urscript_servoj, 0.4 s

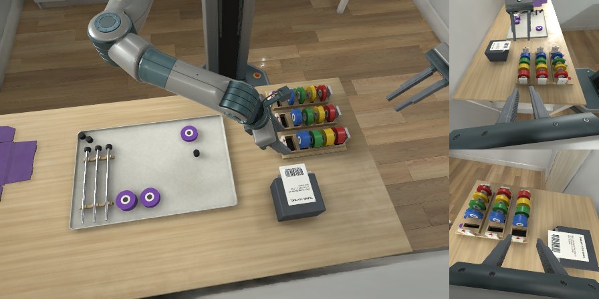R joints 86 28 -88 81 -73 62 -39, 706 -16 102, 3 55 -83, 100 -6 0, 66. L joints 92 57 -91 79 -51 71 -67, 682 314 166, 9 -66 -74, -99 -12 -1, 28. Torso joints 653. Base. Camera 1021 -265 786, -42 10 -90, 20 98 2
servoj([1.5045, 0.4814, -1.5329, 1.4078, -1.2783, 1.0866, -0.6774]) # right
rq_move(123) # right
servoj([1.6096, 0.9955, -1.5959, 1.3837, -0.8922, 1.2404, -1.1741]) # left
rq_move(199) # left
set_torso([0.653])
set_base([0.000, 0.000, 0.0000])

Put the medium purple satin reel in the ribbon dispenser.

servoj([1.6643, 0.4800, -1.6985, 1.2879, -1.3839, 1.4080, -0.7238]) # right
servoj([1.6050, 0.9959, -1.5965, 1.3838, -0.8928, 1.2366, -1.1775]) # left
set_torso([0.656])
set_base([0.000, 0.000, 0.0001])
